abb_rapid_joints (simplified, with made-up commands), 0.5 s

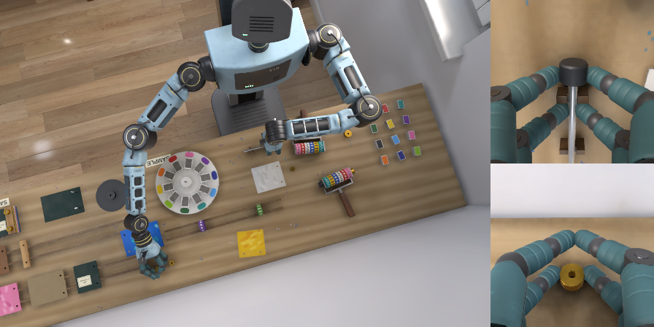R joints 67 63 -75 49 -50 19 -139, 693 -572 28, 91 0 -42, 0 -100 0, 0, tips 19 -4 130, 19 9 130, -19 17 131, -19 -18 131. L joints 89 17 -88 114 -90 92 97, 332 -18 23, 0 0 -100, 100 -1 0, 19, tips 19 18 131, 19 -17 131, -19 -9 130, -19 10 131. Torso joints 570. Base. Camera 515 -178 1164, -12 4 -99, 27 96 0
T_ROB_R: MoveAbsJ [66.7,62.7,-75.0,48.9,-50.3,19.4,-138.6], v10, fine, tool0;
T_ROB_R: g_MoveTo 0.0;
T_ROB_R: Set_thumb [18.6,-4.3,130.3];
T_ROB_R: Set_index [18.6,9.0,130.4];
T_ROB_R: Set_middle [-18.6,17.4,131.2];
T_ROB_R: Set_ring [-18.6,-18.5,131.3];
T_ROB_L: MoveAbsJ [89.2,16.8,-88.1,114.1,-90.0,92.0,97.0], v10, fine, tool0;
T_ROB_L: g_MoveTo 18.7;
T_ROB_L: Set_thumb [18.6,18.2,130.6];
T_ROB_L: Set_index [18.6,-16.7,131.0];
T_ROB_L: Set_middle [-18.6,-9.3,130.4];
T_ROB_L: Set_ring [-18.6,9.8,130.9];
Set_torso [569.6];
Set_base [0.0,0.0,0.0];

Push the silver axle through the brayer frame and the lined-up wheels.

T_ROB_R: MoveAbsJ [81.7,66.8,-87.5,54.2,-58.4,22.3,-124.9], v150, fine, tool0;
T_ROB_R: g_MoveTo 0.4;
T_ROB_R: Set_thumb [18.6,-2.9,129.9];
T_ROB_R: Set_index [18.6,6.3,129.2];
T_ROB_R: Set_middle [-18.6,12.0,129.7];
T_ROB_R: Set_ring [-18.6,-13.0,129.9];
T_ROB_L: MoveAbsJ [95.1,15.9,-80.7,112.0,-81.4,98.2,96.7], v150, fine, tool0;
T_ROB_L: g_MoveTo 4.0;
T_ROB_L: Set_thumb [18.6,10.5,128.1];
T_ROB_L: Set_index [18.6,-3.4,126.1];
T_ROB_L: Set_middle [-18.6,3.0,125.0];
T_ROB_L: Set_ring [-18.6,-3.1,125.4];
